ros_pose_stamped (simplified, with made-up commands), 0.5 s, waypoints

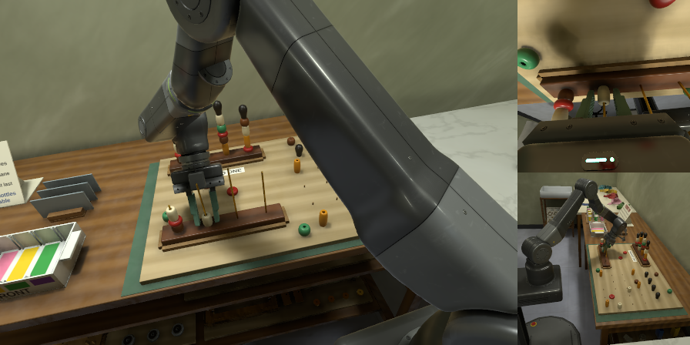R 491 279 61, -50 5 -87, -9 -100 0, 34. Base. Camera 16 243 533, 77 -16 -61, -27 -96 -9
pose: {position: {x: 0.4909, y: 0.2792, z: 0.0608}, orientation: {x: -0.965, y: 0.044, z: 0.258, w: 0.013}}
gripper: {position: 0.0340}
base: {forward: 0.0000, left: 0.0000, turn_left: 0.000}

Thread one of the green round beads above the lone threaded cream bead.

pose: {position: {x: 0.5166, y: 0.2873, z: 0.0890}, orientation: {x: -0.965, y: 0.044, z: 0.258, w: 0.013}}
gripper: {position: 0.0420}
